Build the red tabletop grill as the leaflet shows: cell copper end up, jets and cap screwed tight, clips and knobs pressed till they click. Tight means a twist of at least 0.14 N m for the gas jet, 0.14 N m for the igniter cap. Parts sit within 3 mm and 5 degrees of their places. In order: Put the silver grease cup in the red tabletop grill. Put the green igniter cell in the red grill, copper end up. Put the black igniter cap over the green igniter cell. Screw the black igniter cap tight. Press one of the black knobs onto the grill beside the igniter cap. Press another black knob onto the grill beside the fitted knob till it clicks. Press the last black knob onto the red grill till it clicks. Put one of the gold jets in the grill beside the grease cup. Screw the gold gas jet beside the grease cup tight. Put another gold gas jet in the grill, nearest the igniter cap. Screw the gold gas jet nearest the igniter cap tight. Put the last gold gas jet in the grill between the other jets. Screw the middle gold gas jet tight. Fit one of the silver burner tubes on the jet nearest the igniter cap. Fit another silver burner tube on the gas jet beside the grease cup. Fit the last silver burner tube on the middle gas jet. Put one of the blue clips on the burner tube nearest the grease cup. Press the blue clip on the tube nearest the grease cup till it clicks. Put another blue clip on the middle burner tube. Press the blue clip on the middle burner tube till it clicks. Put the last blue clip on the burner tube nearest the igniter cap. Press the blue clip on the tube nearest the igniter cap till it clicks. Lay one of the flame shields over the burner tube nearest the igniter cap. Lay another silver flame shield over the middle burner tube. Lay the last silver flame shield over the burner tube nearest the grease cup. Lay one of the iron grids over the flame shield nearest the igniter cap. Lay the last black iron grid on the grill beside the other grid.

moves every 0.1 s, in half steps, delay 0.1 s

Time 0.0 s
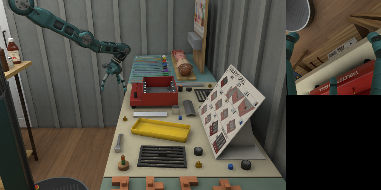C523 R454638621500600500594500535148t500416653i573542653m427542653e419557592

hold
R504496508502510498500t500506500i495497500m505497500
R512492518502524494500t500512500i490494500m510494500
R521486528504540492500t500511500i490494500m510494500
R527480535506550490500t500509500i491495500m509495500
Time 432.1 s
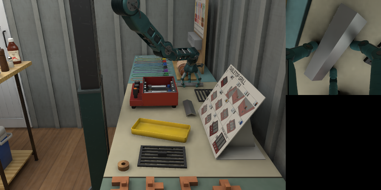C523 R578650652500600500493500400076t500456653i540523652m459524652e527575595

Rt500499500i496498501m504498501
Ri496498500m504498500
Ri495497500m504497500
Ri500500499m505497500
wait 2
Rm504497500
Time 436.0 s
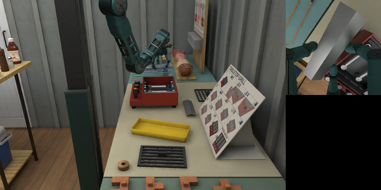C523 R522615647497599515513516402061t500455653i531518651m470518652e488592579

Ri497490498m505489497 B435502470
Ri497489498m504489497 B432502469
Ri497489498m504489498 B430502470
Ri497490498m504489498 B431502471
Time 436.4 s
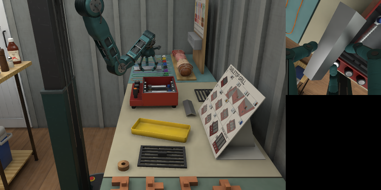C523 R503615639499599516505516401061t500454653i531518651m470517651e463592575

Rt500517496i497490498m505489498 B434502471
Ri497490498m505489498 B439502473
Ri497490498m505489497 B445501476
Ri497490498m505489497 B452501480
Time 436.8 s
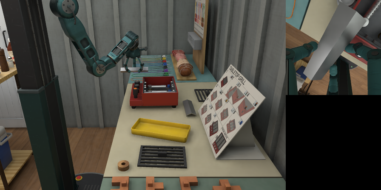C523 R480615633501599516496516401061t500455653i531518651m470518652e432592572

Ri497490498m505489497 B462501484
Ri497489498m505489498 B473501488
Ri497489498m505489498 B483500494
Ri497489498m505489498 B494500498
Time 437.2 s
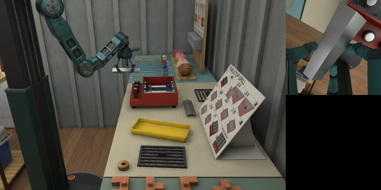C523 R470615631501599516492516402061t500455653i531518651m470518651e422592572

Ri497490498m505489497 B506500499
Ri497490498m505489497 B518500497
Ri497490498m505489497 B529500494
Ri497490498m505489497 B539500491
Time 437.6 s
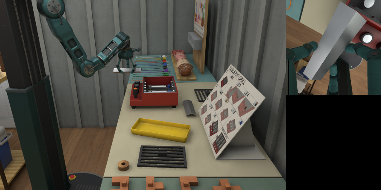C523 R474615630502599515492516402061t500455653i531518651m470517651e423592572

Ri497490498m505489497 B548500489
Ri497490498m505489498 B555500488
Ri497490498m505489498 B562499487
Ri497490498m505489498 B566499485
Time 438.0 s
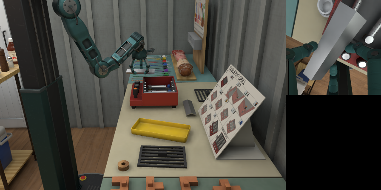C523 R497615624502599515489516402061t500455653i531518651m470518651e442592567

R502500499i497490498m505489497 B569499486
Ri497490498m505489497 B570499487
Ri497490498m505489497 B569499486
Ri497490498m505489497 B567499487
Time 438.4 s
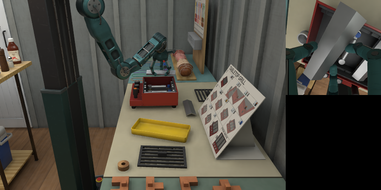C523 R529615613502599515485516402061t500455653i531518651m470517651e470592559

Ri497490498m505489498 B562499488
Ri497490498m505489498 B556500489
Ri497490498m505489498 B548500491
Ri497490498m505489497 B540500492
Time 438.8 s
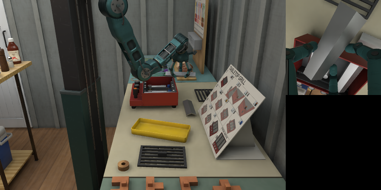C523 R558616602502599515481516403061t500455653i531518651m470518652e501592550

Ri497490498m505489497 B530500493
Ri497490498m505489497 B519500496
Ri497490498m505489497
Ri497490498m505489497
